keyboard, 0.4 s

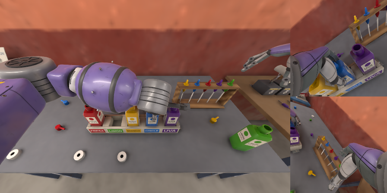R 443 201 313, 0 100 0, -50 0 87, 96, tips 15 -12 123, 21 106 124, 4 106 125, -13 107 122. L 37 354 260, 0 100 0, 0 0 -100, 59, tips 15 -8 125, 21 -82 126, 4 -83 126, -12 -83 121. Base. Head 0 45. Camera 489, 0 71 71, 100 0 0

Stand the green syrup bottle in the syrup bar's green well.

R> f9 s23 e9 x27 thumb 0 19 1 index 0 -19 1 middle 0 -17 0 ring 0 -18 0 L> a1 r52 e2 z5 thumb 0 1 0 index 0 -4 0 middle 0 -5 0 ring 0 -4 0
